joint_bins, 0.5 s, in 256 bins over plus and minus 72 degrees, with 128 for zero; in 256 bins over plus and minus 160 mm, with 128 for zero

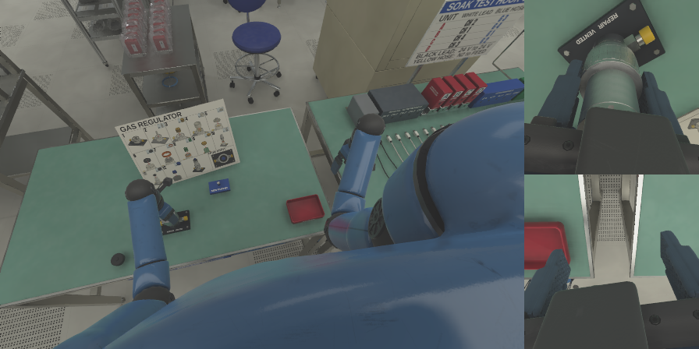R joints 43 11 100 0 -111 -43, 386 -496 177, 0 0 -100, 0 -100 0, 94. L joints -3 8 86 0 -95 128, 490 197 86, 0 0 -100, 81 58 0, 57. Torso joints 828. Base. Camera 92 -26 916, 45 -19 -87, -39 -92 0

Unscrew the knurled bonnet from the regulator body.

128 128 128 128 128 128 255 128 128 127 128 128 191 129 128 128 128 128
